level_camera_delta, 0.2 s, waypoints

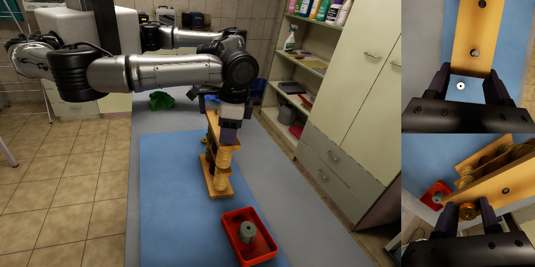R 87 323 458, 0 100 0, 15 0 99, 39. L 58 346 621, 9 87 -49, -98 0 -18, 57. Camera 553, 3 58 81, 100 -5 0

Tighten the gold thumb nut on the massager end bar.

R500500500500503500461 L500500500
